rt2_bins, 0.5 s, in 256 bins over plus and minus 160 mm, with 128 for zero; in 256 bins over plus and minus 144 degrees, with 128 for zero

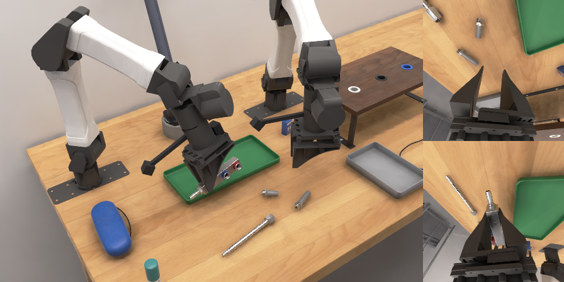R 322 -108 78, 26 26 -93, -96 -4 -28, 22. L 362 112 78, 2 2 -100, -82 58 0, 40. Camera 997 -481 767, -70 41 -59, 54 84 -5

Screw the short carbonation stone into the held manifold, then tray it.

0 92 136 139 140 111 136 216 128 84 116 128 128 128 119
